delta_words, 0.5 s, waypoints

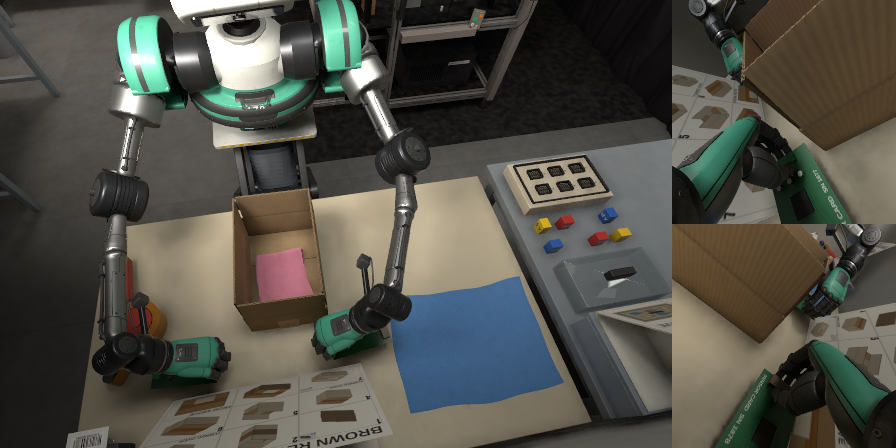R -267 851 168, 0 100 0, 98 0 18, 10, tips 16 32 124, 22 58 126, 4 57 125, -12 55 122, -27 53 109. L -5 851 215, 1 100 0, 97 -1 24, 11, tips 15 -34 124, 21 -60 125, 4 -60 125, -13 -59 121, -27 -57 109. Base. Camera 1711, 0 86 51, 100 0 0

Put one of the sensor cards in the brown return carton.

R up 7 tipaway 0 close 10t499522492i499487495m501495498r500497499l500500499 L left 1 up 5 tipaway 0 close 11t501477491i499512496m500505498r501502499l500500500 B500500500
